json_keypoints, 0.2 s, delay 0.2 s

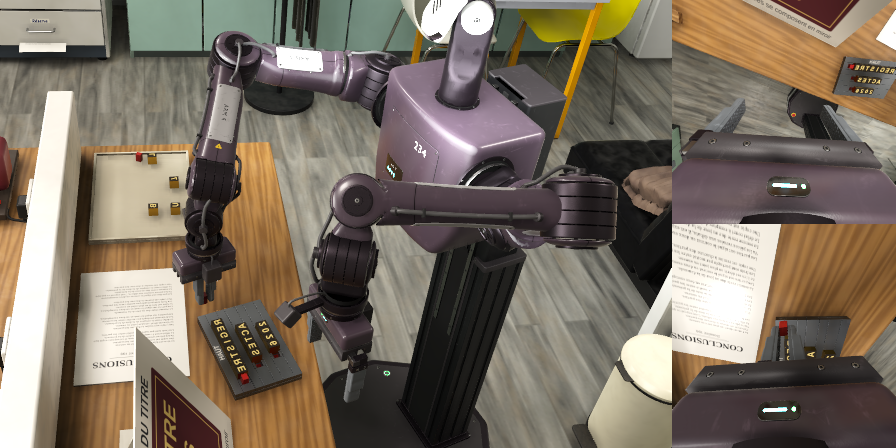R 504 -81 892, 0 0 -100, -100 -7 0, 11. L 457 333 1126, 0 0 -100, 0 -100 0, 110. Base. Camera 881 973 2029, -41 -65 -64, -89 45 10
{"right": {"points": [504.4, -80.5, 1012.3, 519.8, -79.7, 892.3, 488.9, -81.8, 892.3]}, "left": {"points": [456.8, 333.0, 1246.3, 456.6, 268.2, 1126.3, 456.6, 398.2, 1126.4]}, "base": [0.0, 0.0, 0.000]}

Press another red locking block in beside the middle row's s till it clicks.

{"right": {"points": [469.9, 30.2, 1011.3, 479.7, 30.6, 891.3, 459.7, 30.2, 891.3]}, "left": {"points": [456.8, 333.9, 1246.0, 456.5, 268.9, 1126.0, 456.6, 398.9, 1125.9]}}
